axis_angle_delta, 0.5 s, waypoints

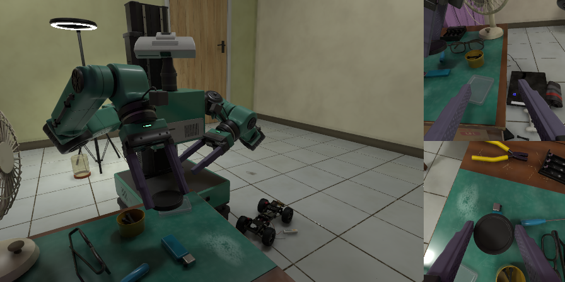R 586 -312 102, 55 3 -84, 5 -100 0, 61. L 446 -180 79, 2 -92 -40, -100 -2 -1, 70. Camera 932 -483 318, -75 59 -29, 62 78 -1

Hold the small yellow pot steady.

right position: -4.7 -2.6 0.7; rotation: -0.05 0.84 -0.55 1.1; gripper: 5.8
left position: 4.7 -10.7 -2.2; rotation: 0.08 0.13 0.99 6.7
